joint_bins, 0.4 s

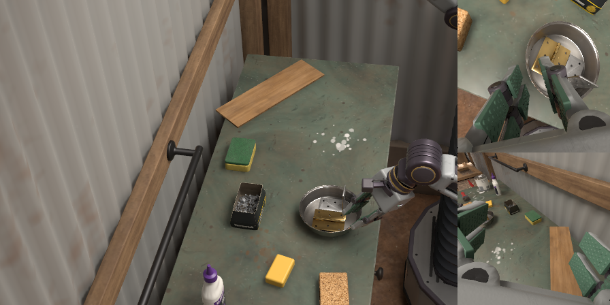R joints 26 19 -5 124 -113 80 3, 564 -90 315, 48 81 -34, 73 -58 -35, 112. L joints -24 33 38 132 -131 86 44, 435 498 86, 55 0 -83, 59 -71 39, 26. Torso joints 355. Camera 364 1656 1434, 21 -68 -70, -97 -23 -8

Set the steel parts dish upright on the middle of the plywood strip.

128 128 128 128 128 128 128 255 132 128 110 111 116 111 126 59 128
